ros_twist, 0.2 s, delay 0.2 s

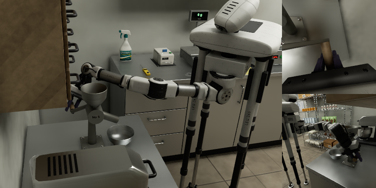R 674 -627 134, 54 -15 -83, 61 -61 51, 24. Camera 1674 293 884, -80 -42 -44, -48 87 5

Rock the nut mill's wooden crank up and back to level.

twist: {linear: {x: -0.105, y: 0.098, z: -0.111}, angular: {x: 0.18, y: 0.14, z: 0.03}}
gripper: {position: 0.000}
